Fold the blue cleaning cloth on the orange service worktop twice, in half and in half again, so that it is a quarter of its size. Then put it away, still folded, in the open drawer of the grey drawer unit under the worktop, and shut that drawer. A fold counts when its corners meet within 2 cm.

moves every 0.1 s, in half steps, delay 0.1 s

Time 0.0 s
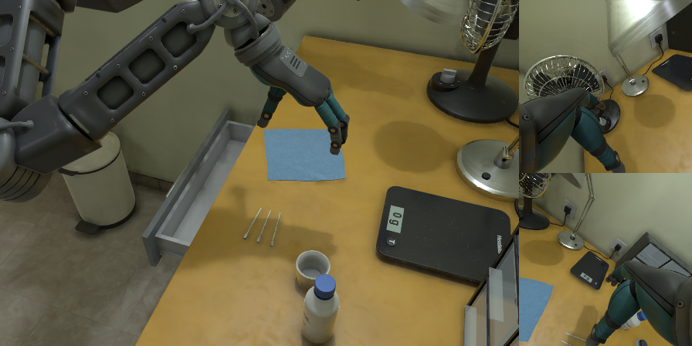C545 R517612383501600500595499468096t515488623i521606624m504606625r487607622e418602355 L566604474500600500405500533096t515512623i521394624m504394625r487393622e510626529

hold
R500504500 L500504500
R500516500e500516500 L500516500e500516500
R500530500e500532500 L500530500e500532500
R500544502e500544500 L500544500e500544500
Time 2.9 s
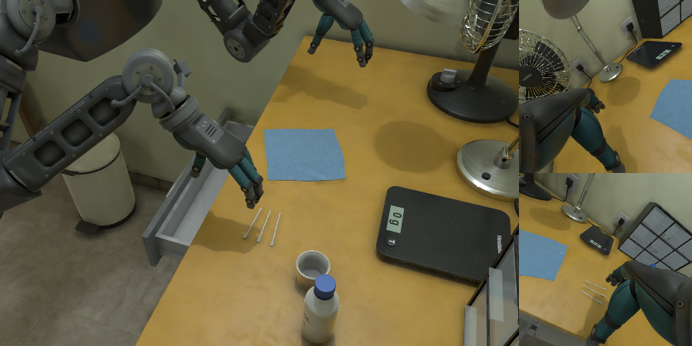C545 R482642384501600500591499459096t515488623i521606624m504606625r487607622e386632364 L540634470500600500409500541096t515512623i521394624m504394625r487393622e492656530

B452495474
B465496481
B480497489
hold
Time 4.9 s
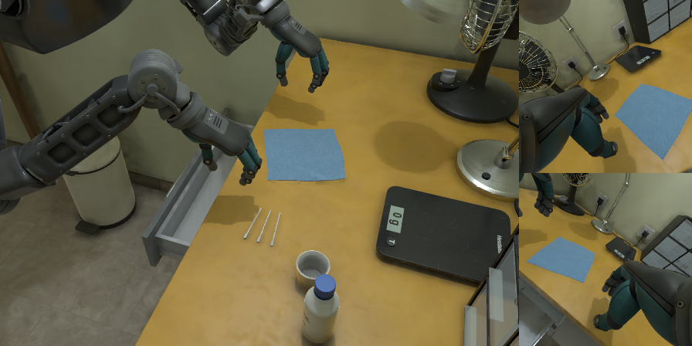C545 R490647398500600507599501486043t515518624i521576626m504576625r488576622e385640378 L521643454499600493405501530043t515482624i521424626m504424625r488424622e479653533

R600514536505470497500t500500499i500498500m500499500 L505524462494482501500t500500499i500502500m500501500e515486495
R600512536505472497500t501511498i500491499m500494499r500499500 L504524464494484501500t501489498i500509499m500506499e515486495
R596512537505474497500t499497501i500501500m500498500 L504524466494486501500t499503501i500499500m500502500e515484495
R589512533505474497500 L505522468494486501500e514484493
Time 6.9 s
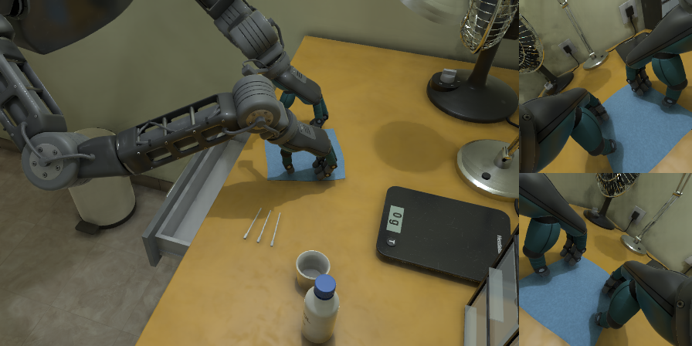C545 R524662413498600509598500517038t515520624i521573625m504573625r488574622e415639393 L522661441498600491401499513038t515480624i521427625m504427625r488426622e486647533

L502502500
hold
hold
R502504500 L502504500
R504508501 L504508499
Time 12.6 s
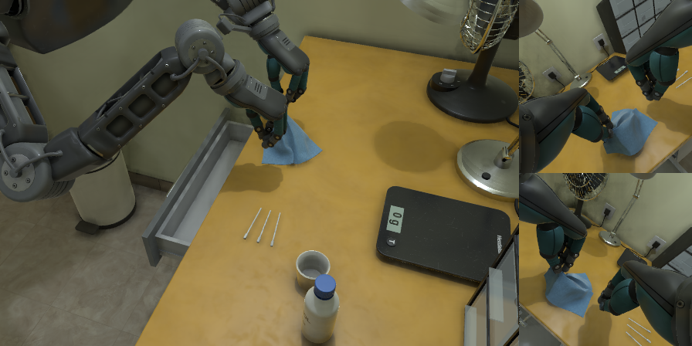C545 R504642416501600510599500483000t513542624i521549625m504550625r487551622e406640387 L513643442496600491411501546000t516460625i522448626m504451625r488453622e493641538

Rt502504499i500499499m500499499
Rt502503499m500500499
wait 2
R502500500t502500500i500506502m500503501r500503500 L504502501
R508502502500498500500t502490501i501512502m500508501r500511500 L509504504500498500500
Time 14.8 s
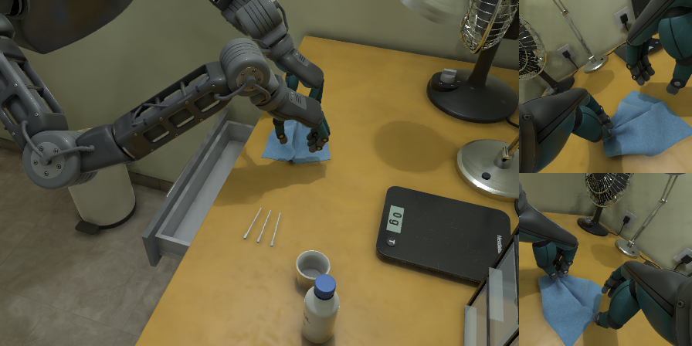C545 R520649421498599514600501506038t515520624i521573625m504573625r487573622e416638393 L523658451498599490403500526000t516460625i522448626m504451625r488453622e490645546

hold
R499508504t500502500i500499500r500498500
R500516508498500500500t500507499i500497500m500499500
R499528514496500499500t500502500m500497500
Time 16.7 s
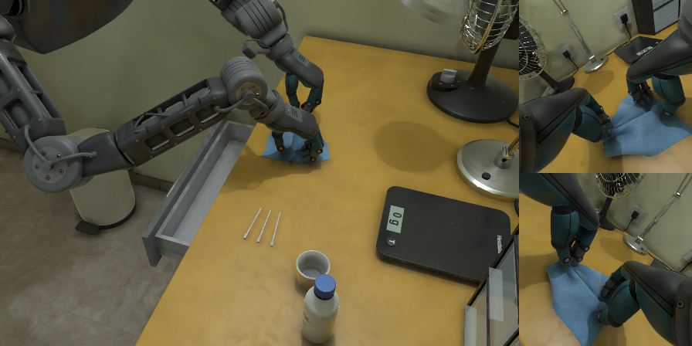C545 R520662426500600509600500507026t515526624i521567625m504567624r487568622e413643396 L523658451498599490403500526000t516460625i522448626m504451625r488453622e490645546

Rt500503500i500495500m500497501r500494500
Rt500503500i500495500m500497501r500494500
Rt500503500i500495500m500497501r500494500
Rt500504500i500495500m500497501r500494500
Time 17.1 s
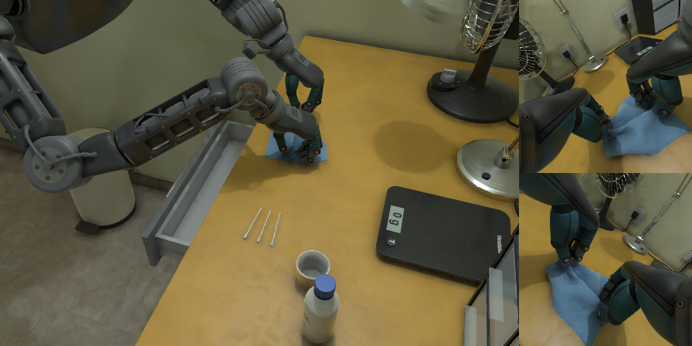C545 R520662426500600509600500507017t515529624i521560626m504562624r487560622e413643396 L523658450498599490403500526000t516460625i522448626m504451625r488453622e490645546

Ri500494500m500497501r500494500
R496508501t500504500i500494500m500497501r500494500
Rt499504500i500494500m500497501r500494500
Rt499504500i500494499m500497501r500494499
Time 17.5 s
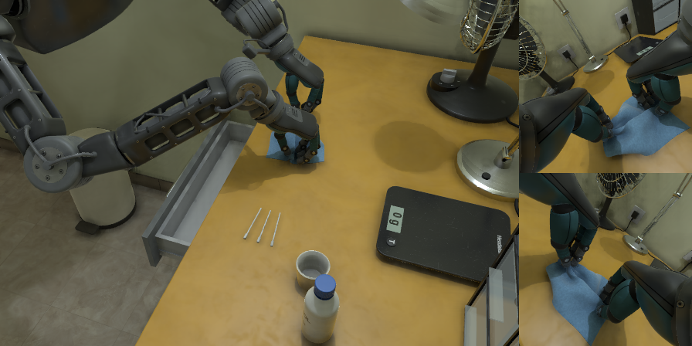C545 R520662426500600509600500507008t516533624i521554626m504557624r487553622e413643396 L523658450498599490403500526000t516460625i522448626m504451625r488453622e490645546

R498506501t500505500i500494498m500497501
Rt500505500m499497501
Rt500506500m499497501r500499500
Rt500502499m500496500
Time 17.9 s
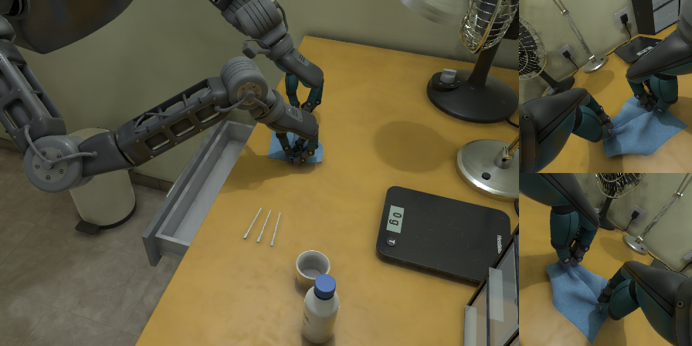C545 R520662426499600509600500507000t515536625i522550625m504553625r487548621e413643396 L523658450498599490403500526000t516460625i522448626m504451625r488453622e490645546

Rt500502499m500495500
R496508499t500506499i499500500m501500500
Rt501512497i499498499m500500499
Rt501516496i499495498m500499499
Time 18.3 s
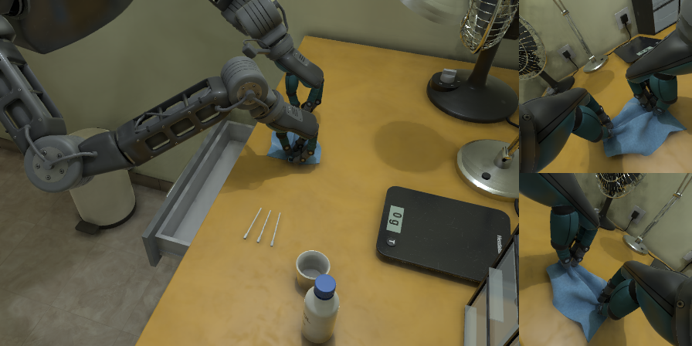C545 R520662426499600509600500507000t515536625i521550625m504550625r487547621e413643396 L523658450498599490403500526000t516460625i522448626m504451625r488453622e490645546

Rt501515495
R500506500
R500502500
R498496500 L500498500
R498486500 L500494500
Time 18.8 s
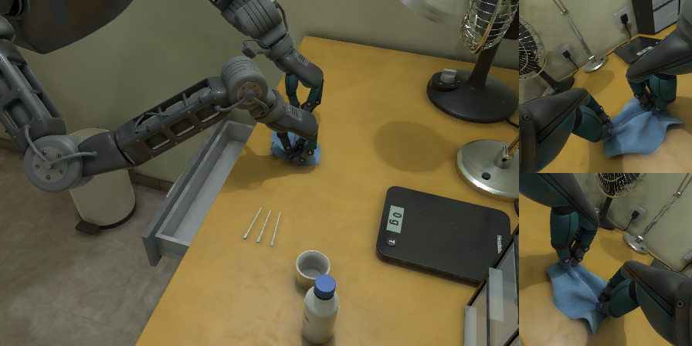C545 R519662426499600509600501507000t515538625i521551626m504550625r487547621e413643396 L523658451498599490403500526000t516460625i522448626m504451625r488453622e490645546

R500474500 L500490500
R502464499 L500486500
R502458499500502500500 L500478502500502500500
R500456500500504500500 L500472502
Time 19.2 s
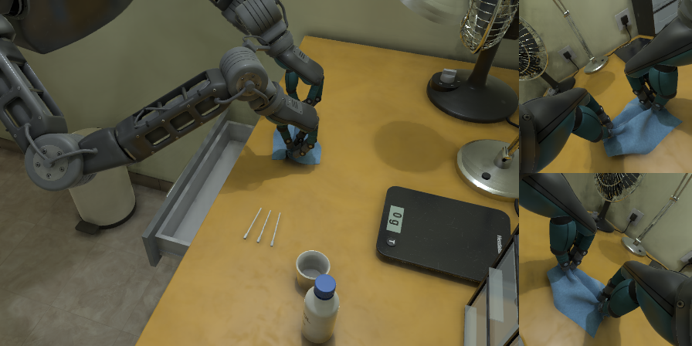C545 R519656426499600509600501507000t515539625i521551626m504550625r487547621e414642395 L523655451498600490403500526000t516460625i522448626m504451625r488453622e491645545

R500456500500506500500 L501466502500504500500
R497460497500506500500 L498466500500506500500
R491466494500508500500 L495470497500508500500
R482474490500510500500 L488476491500510500500
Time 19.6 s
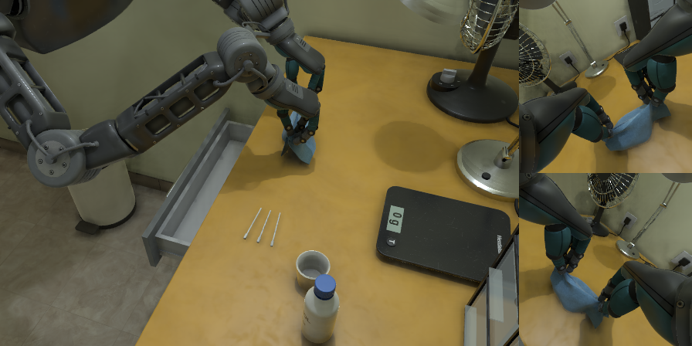C545 R519648426499600510600500503000t515539625i521551626m504550625r487547621e417639395 L523649451498599490404500529000t516460625i522448626m504451625r488453622e492643544

R474482488500512500500 L482484488500512500500
R466488486500514500500 L479488485500512500500
R464492485500514500500 L477492482500514500500
R464492485500514502500 L476492482500514500500
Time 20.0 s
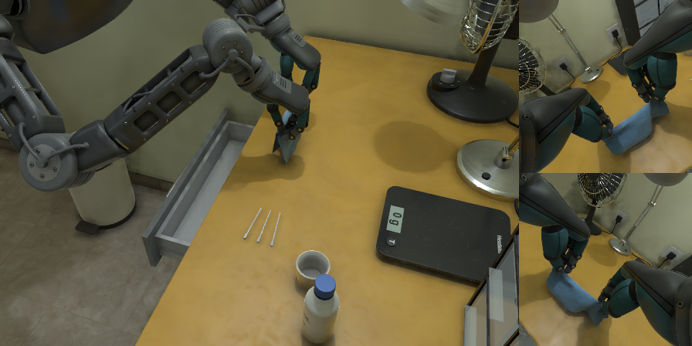C545 R513644423501600510600500493000t515539625i521551626m504550625r487547621e414639392 L519645448497600491407501537000t516460625i522448626m504451625r488453622e493642543

R466492486500514502500 L477492482500514500500
R470492487500512500500 L481492485500512500500
R478496491500508500500 L488496491500508500500
R487498495 L491498494500506500500
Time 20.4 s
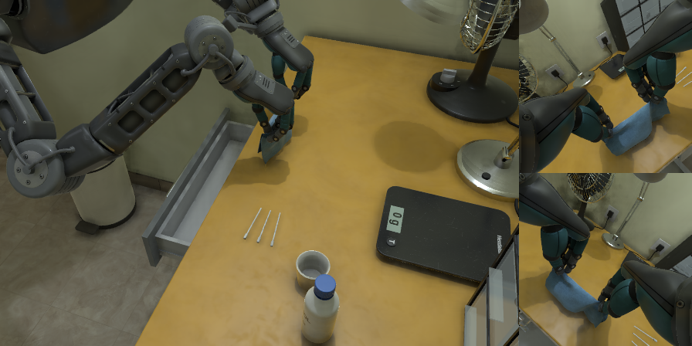C545 R506643420501600510599500484000t515539625i521551626m504550625r487547621e409641390 L515644445496600491411501546000t516460625i522448626m504451625r488453622e493641540

R496498499500502500500
hold
hold
hold
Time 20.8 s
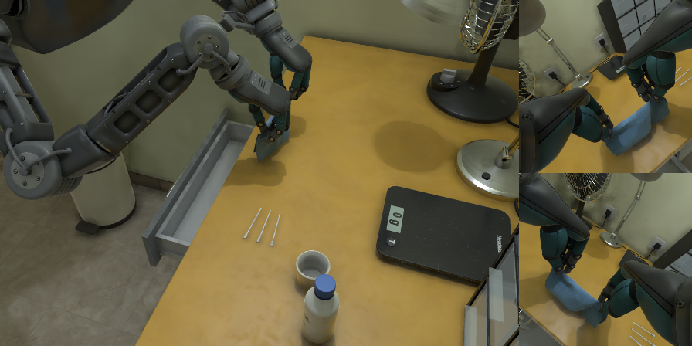C545 R506642420502600510599500483000t515539625i521551626m504550625r487547621e408641389 L514643444496600491412501547000t516460625i522448626m504451625r488453622e493641540

R502506499500500502500 L502504499501500502500
R507512497 L507510497
R512520495501500504500 L514520495501500502500
R518526492503500507500 L518526492503500505500
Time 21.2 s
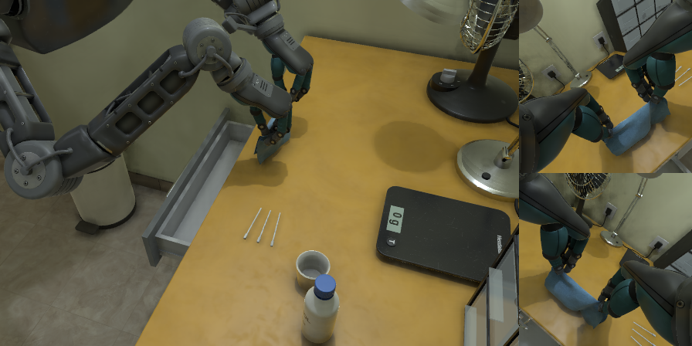C545 R507645419500600510598502483000t515539625i521551626m504550625r487547621e409641390 L516646444495600492412499547000t516460625i522448626m504451625r488453622e493641540

R525530489502500509500 L525532489504500507500
R532530487502500509500 L532530487504500509500
R536532486502500511500 L538532486505500512500
R538532486503500515500 L540530487505500514500e508486483
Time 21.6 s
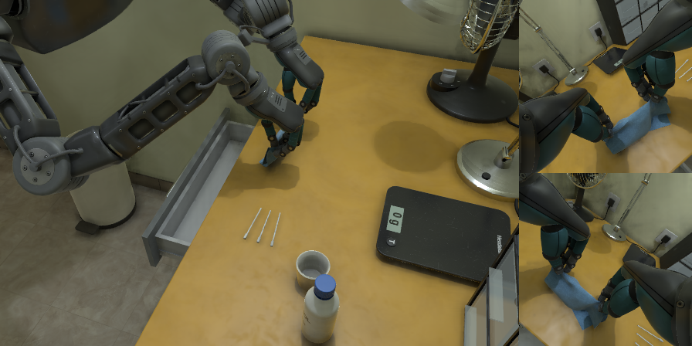C545 R513651417493599511598509483000t515539625i521551626m504550625r487547621e413640392 L521652441488599496412491547000t516460625i522448626m504451625r488453622e493641537

R541532485503500515500 L540530487507500514500
R542530487503500515500 L542530485507500512500
R540528487501500513500 L541528485507500512500
R540522487501500513500 L540524487505498512500
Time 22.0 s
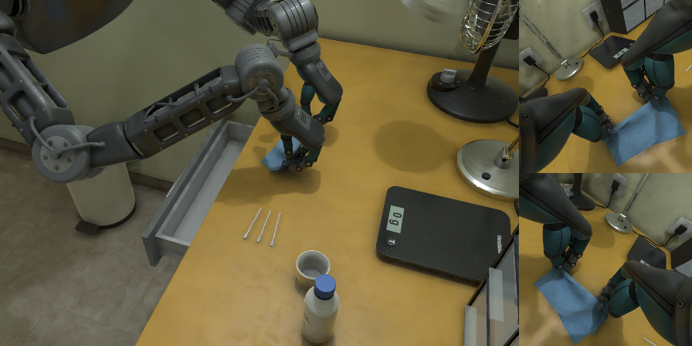C545 R520657415483598513597520483000t515539625i521551626m504550625r487547621e420637395 L529658439479598501413482546000t516460625i522448626m504451625r488453622e494638534

R538516486502500511500 L538514488504498509500
R533510489502500509500 L533510489504500507500
R525506491501500506500 L523504491503500507500
R516504493 L514504493501500504500
